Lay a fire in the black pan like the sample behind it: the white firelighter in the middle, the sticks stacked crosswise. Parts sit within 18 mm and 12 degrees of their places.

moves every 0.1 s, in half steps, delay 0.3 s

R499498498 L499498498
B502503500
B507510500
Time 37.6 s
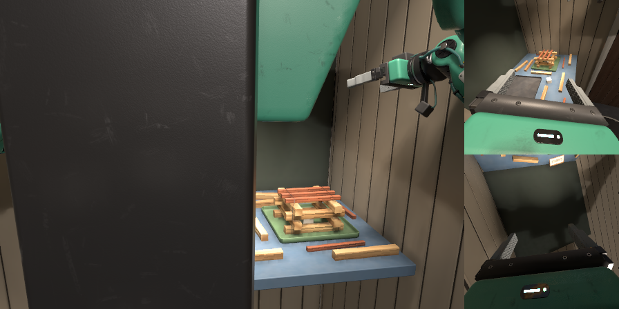C514 R580513483448530580415487449110e614537355 L438545459583524550543531415110e349521350

B515519500
B522529500
B528538500
B533546500
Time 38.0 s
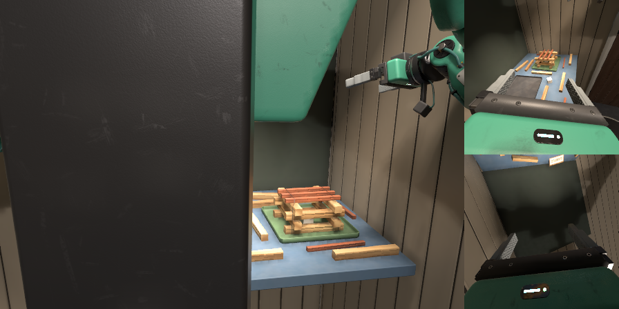C514 R579513484448530580415487449110e612537356 L437545460583524550543531415110e347521351

B537551500
B540553500
B540554500
B540554500
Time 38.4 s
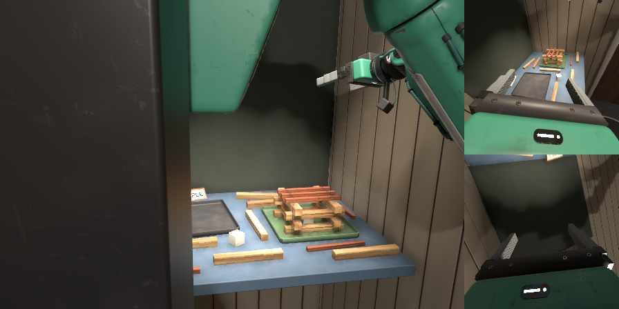C514 R563513499448530580415487449110e599537369 L421545475583524550543531415110e334521363

B538552500
B535547500
B529540500
B524532500
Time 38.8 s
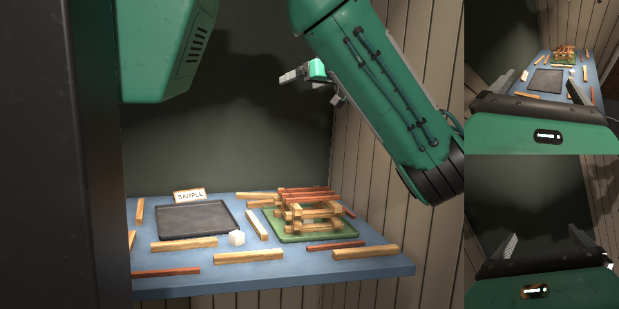C514 R542513517448530580415487449110e578537387 L400545494583524550543531415110e313521382

B517523500
B510513500
hold
hold
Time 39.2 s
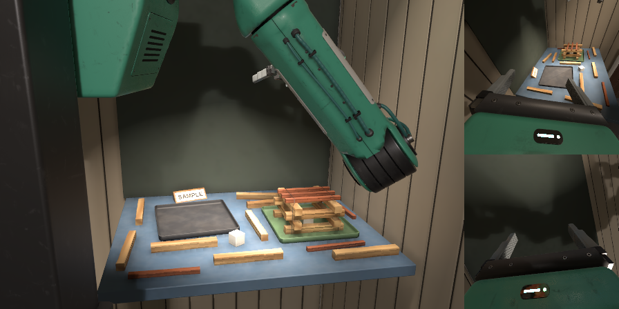C514 R526513530448531580415487449110e562537401 L384545507583524550543531415110e297521396

hold
hold
hold
hold
